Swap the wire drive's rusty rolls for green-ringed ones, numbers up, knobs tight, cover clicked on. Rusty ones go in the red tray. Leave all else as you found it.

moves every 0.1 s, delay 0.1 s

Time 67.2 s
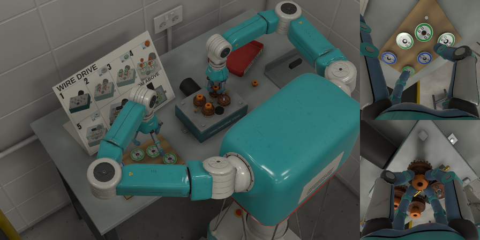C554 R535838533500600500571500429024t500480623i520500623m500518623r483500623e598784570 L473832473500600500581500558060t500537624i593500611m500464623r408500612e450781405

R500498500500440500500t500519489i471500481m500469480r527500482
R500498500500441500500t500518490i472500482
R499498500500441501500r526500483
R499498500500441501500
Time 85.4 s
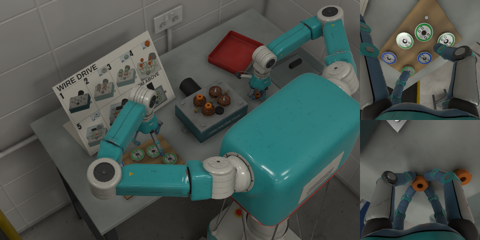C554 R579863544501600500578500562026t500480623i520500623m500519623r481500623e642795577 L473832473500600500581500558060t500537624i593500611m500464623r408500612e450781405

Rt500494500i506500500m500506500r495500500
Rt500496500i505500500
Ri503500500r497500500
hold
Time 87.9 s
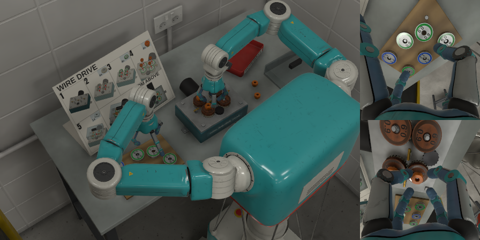C554 R528832512500600500492500400037t500475623i525500623m500525623r475500623e583776559 L473832473500600500581500558060t500537624i593500611m500464623r408500612e450781405

R498517499500534501500
R501512499500525501500
R501505499500513500500
hold
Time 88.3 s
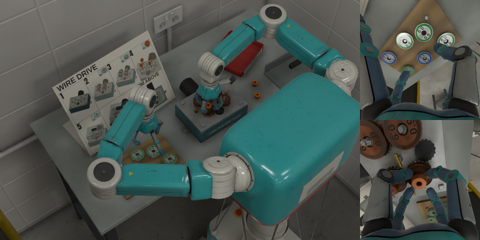C554 R528838512500600500455500411037t500475623i525500623m500525623r475500623e582778559 L473832473500600500581500558060t500537624i593500611m500464623r408500612e450781405

hold
R501499499
hold
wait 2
R500499500
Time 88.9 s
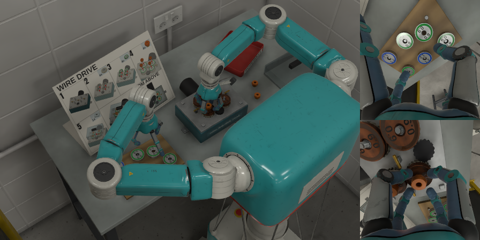C554 R528838512500600500455500411037t500475623i525500623m500525623r475500623e582778559 L473832473500600500581500558060t500537624i593500611m500464623r408500612e450781405

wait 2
R501499499
hold
Rt500505500i495500500m500495500r504500500
R500500499500499500500
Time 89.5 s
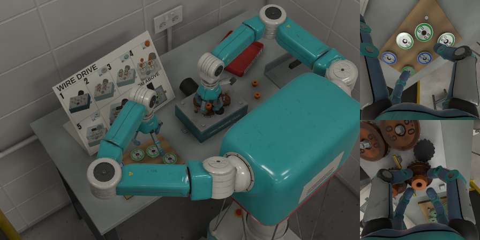C554 R528838512500600500455500411036t500475623i525500623m500525623r475500623e582778559 L473832473500600500581500558060t500537624i593500611m500464623r408500612e450781405

R500500499500493500500t500505500i495500500m500495500r504500500
R501499500500483500500i495500500m500495500r504500500
R501499500500469501500t500499500i495500500m500495500r504500500
R500499499500455501500i494500500m500495500r504500500
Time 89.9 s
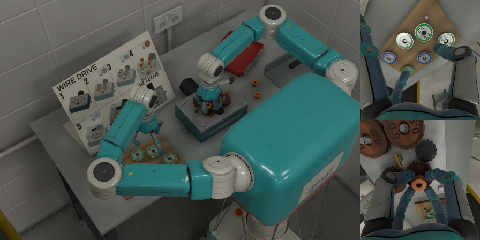C554 R528838512500600500472500404026t500480623i519500624m500519623r480500623e583779559 L473832473500600500581500558060t500537624i593500611m500464623r408500612e450781405

R500499499500446500500i499500499m500495500r504500500
R500499500500443500500t500501500i497500499m500498500r501500500
R500499501501442500500t500509496i486500493m500489494r510500495
R500498500501441501500t500516492i475500486m500479487r520500488
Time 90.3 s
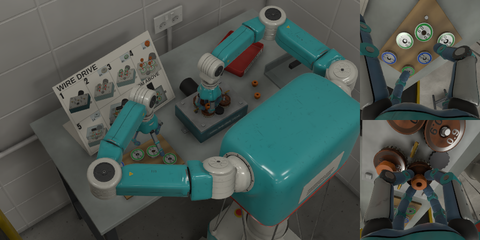C554 R528838512500600499548499412024t500479623i519500624m500516624r482500623e582780559 L473832473500600500581500558060t500537624i593500611m500464623r408500612e450781405

R500498500500442501500t500520489i469500479m500472480r527500482
R500497500500442500500t500518490i469500480m500473481r526500483
R499497499500441500500m500473482r525500484
R499497499500441501500i470500481
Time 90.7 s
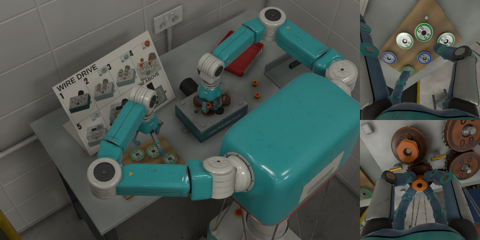C554 R528839512501600500598499479020t500482622i517500623m500515623r484500622e582782559 L473832473500600500581500558060t500537624i593500611m500464623r408500612e450781405

R499497499500442501500t500517491
R499497499500442501500
R499497498500442500500
R499497498499441500500
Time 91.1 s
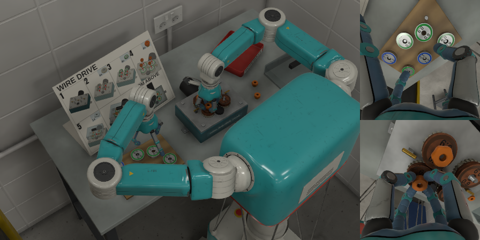C554 R528838512501600500580499560020t500482622i517500623m500515623r484500622e582782559 L473832473500600500581500558060t500537624i593500611m500464623r408500612e450781405

R499497498499441501500
R499497497499441501500
R499497497500441501500
R499497497500442500500
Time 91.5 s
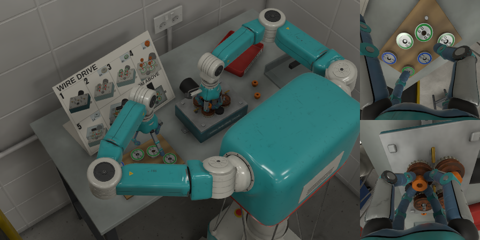C554 R528838512501600500506500600020t500482622i517500623m500515623r484500622e583783560 L473832474500600500581500558060t500537624i593500611m500464623r408500612e450781405

R500497497500442500500
R500497496500442500500
R500497496499441500500
R501497497499441500500
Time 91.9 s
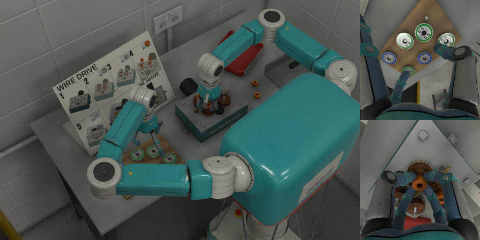C554 R527838512500600501429500571020t500482622i517500623m500515623r484500622e582784559 L473832474500600500581500558060t500537624i593500611m500464623r408500612e450781405

R501497497500442500500
R501497497500441500500
R502497497500441500500i470501481r525501484
R502497497500441500500i470501481r525501484
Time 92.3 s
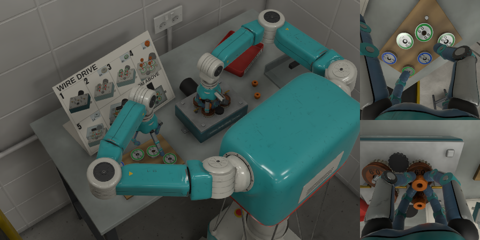C554 R527838512500600500400500492020t500482622i517500623m500515623r484500622e582784560 L473832474500600500581500558060t500537624i593500611m500464623r408500612e450781405

R502497498500454500500i470501481r525501484
R502497498500478500500i470501481r525501484
R502497498500494500500i470502481r525502484
Ri470502481r525502484
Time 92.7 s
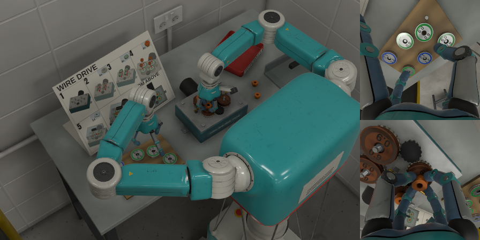C554 R527838512500600500417500444020t500482622i517500623m500515623r484500622e582785560 L473832473500600500581500558060t500537624i593500611m500464623r408500612e450781405

Ri470502480r525502484
R502497498500501500500t500509496i484501492m500485492r514501493
R502497498500502500500t500501500i499500500m500499500r501500500
R502497498500508500500t500499500i501500500m500501500r499500500
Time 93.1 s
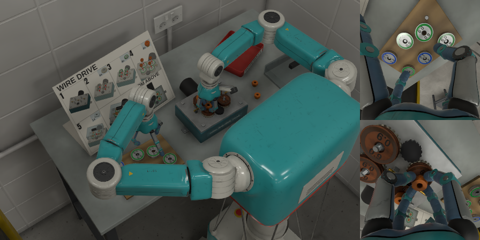C554 R527838512500600500417500444022t500481622i518500624m500516623r483500622e582784560 L473832473500600500581500558060t500537624i593500611m500464623r408500612e450781405

R502498499500517500500t500497500i502500500m500502500r498500500
R502498499500531500500t500496499i503500499m500503499r497500499
R501498499500546500500i504500499m500503499
R501499499500556500500t500500499i503500500r498500499
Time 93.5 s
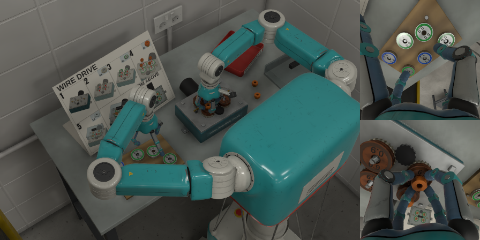C554 R528838512500600500401500484029t500477622i521500623m500520623r479500622e582784560 L473832473500600500581500558060t500537624i593500611m500464623r408500612e450781405

R501499499500559500500t500501500
R501499500500559500500t500500501i503500500m500504500r498500501
R500498500500560500500r498500501
R500498500500559500500t500499501r498500501
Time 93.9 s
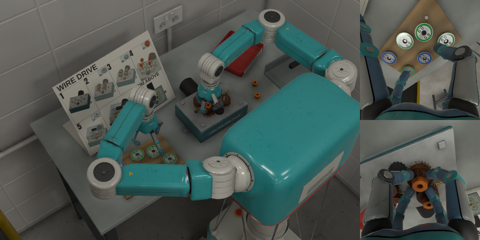C554 R528838512500600501425500566032t500477622i524500623m500523623r477500623e582783559 L473832473500600500581500558060t500537624i593500611m500464623r408500612e450781405

R501499499500558500500t500499500
R501499499500560500500t500499500
R501498499500560500500r499500500
R500498500500559500500
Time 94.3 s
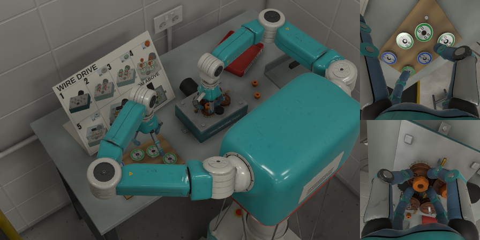C554 R528838512501600500502500600035t500476623i525500623m500524623r476500623e582783559 L473832473500600500581500558060t500537624i593500611m500464623r408500612e450781405

R500499500500559501500
R501499500500559501500
R501498499500559500500
R500498499500559500500
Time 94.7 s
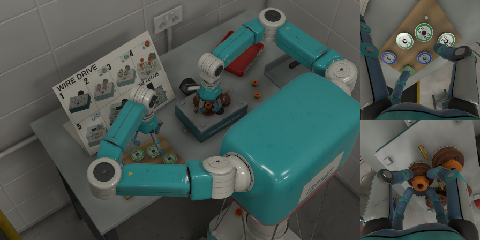C554 R528838512500600500577500563035t500476623i525500623m500524623r476500623e583782560 L473832473500600500581500558060t500537624i593500611m500464623r408500612e450781405

R500499499500560500500
R501499499500560500500e500495500
R501498500500559500500
R501498499500559500500
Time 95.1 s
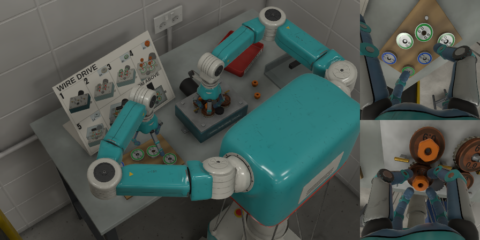C554 R528838512500600500598500481035t500476623i525500623m500524623r476500623e583781559 L473832473500600500581500558060t500537624i593500611m500464623r408500612e450782405

R500498499500559500500
R501499499499559500500
R501499499499560500500
R501499500500560500500
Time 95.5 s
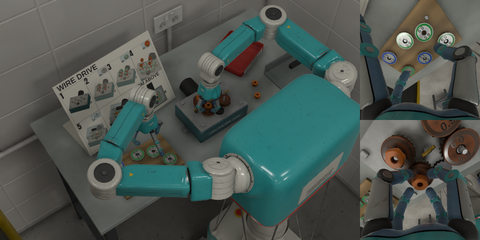C554 R528838512500600499548500412035t500476623i525500623m500524623r476500623e583779560 L473832473500600500581500558060t500537624i593500611m500464623r408500612e450782405

R500499500500559499500
R500498499500546500500
R500498499500523500500
hold
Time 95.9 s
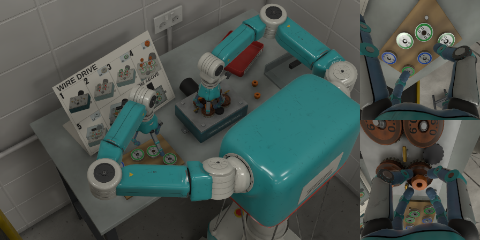C554 R528838512500600500487500401035t500476623i525500623m500524623r476500623e583777559 L473832473500600500581500558060t500537624i593500611m500464623r408500612e450782405

hold
R501499499500500500500
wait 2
R501499500500499500500t500504500i495500500m500496500r504500500
R501500500500496500500
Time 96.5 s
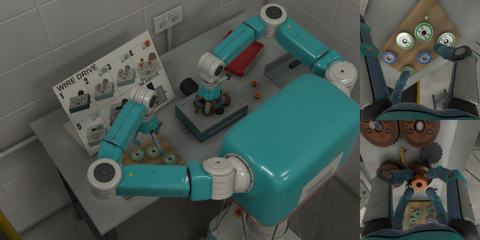C554 R528838512500600500487500401033t500477623i524500623m500523623r476500623e583778559 L473832473500600500581500558060t500537624i593500611m500464623r408500612e450782405

R500499500500488500500t500504500r504500500
R500499499500477500500t500504500i495500500m500496500r504500500
R501499499500461500500t500504500i495500500m500496500r504500500
R501499499500448501500t500499500i495500500r504500500
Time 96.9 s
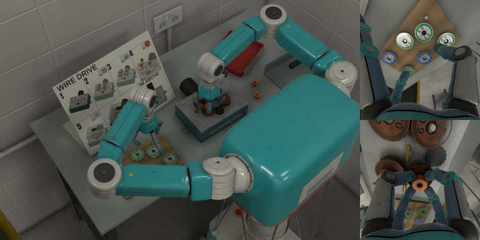C554 R528838512500600500521499402025t500481623i519500623m500519623r481500623e583779559 L473832473500600500581500558060t500537624i593500611m500464623r408500612e450782405

R500498499500443501500i500500499m500496500r499500500
R500498499501441500500t500508497i489500495m500491496r510500496
R500499499501440500500t500515493i480500489m500483491r518500490
R500499500500441500500t500514494
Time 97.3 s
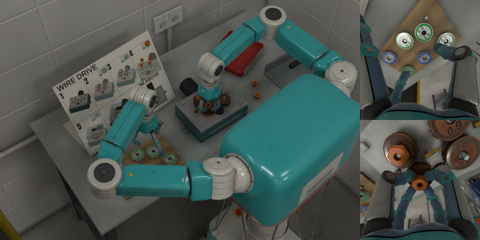C554 R528838512500600500588500452022t500481623i518500623m500517623r483500622e582780559 L473832473500600500581500558060t500537624i593500611m500464623r408500612e450782405

R500498500500441501500t500515493i478500488m500482490r518500490
R500498499500441501500t500516491i476500486m500480488r520500488
R500498499500441500500t500518490i473500484m500477486r523500486
R500498499500441500500t500520489i471500482m500475484r525500485
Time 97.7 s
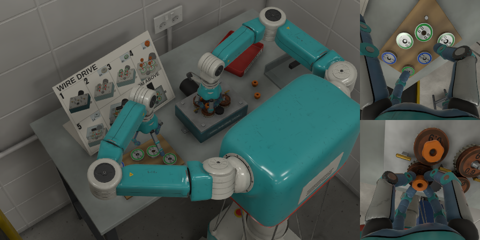C554 R528838512500600500593500537021t500482622i518500623m500516622r483500622e583782560 L473832474500600500581500558060t500537624i593500611m500464623r408500612e450782405

R500498499500441500500
R500498499500440500500
R500498498500441500500t500519489r525500484
R500498498500441501500
